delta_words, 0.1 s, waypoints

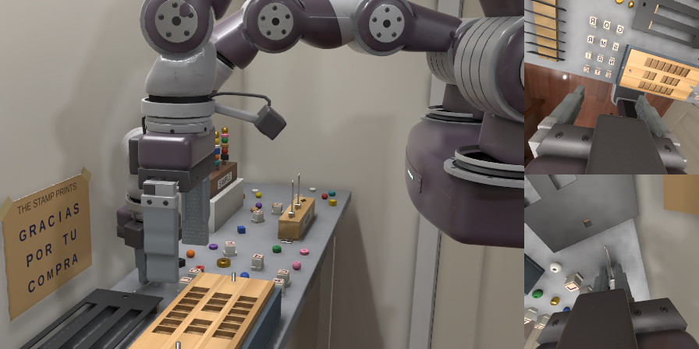R -175 406 961, -1 98 20, -90 -9 43, 14. L -77 218 583, 0 100 0, 18 0 98, 94. Base. Camera 424, 1 23 97, 100 -2 0

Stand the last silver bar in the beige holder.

R down 4 near 1 ccw 1 L right 1 away 1 tipaway 0 B500500500
